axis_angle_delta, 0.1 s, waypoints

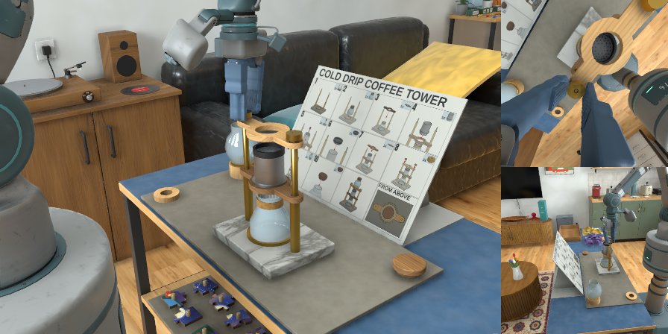R 483 168 261, -7 -5 -100, -89 -44 9, 26. Base. Camera 44 -644 542, 45 80 -39, 86 -50 -4

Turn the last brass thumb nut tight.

position: 0.1 1.2 0.0; rotation: 0.01 0.00 -1.00 57.2; gripper: 2.0
base: 0.0 0.1 0.0
